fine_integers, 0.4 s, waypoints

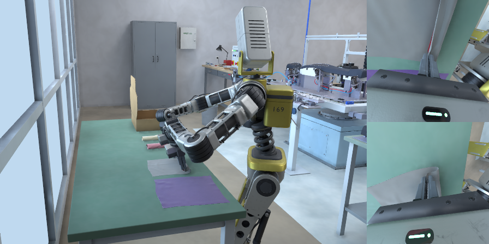R 399 7 27, -28 -3 -96, -85 -45 26, 5. L 326 146 29, -18 -22 -96, -86 -45 26, 2. Base. Camera 27 1472 580, 21 -95 -25, -97 -23 2
39875,690,2708,25197,-15388,-3371,513,32620,14589,2937,24550,-14607,-583,209,0,0,0

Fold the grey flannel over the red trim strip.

40227,812,1988,25236,-15369,-3334,604,32892,14846,2013,24742,-14544,-804,299,1,1,3
